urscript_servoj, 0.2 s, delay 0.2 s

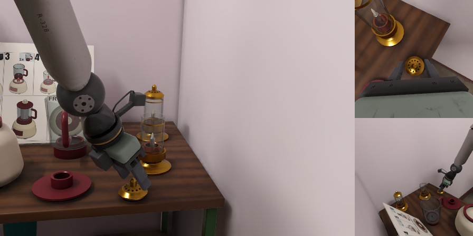R joints -28 43 8 114 26 -8 151, 520 323 791, 42 29 -86, 56 -83 0, 55. Torso joints 494. Camera 456 -291 1106, 23 93 -29, 97 -22 5
servoj([-0.4814, 0.7499, 0.1319, 1.9867, 0.4510, -0.1474, 2.6315])
rq_move(126)
set_torso([0.494])

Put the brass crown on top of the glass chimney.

servoj([-0.4859, 0.7495, 0.1278, 1.9870, 0.4572, -0.1480, 2.6340])
rq_move(223)
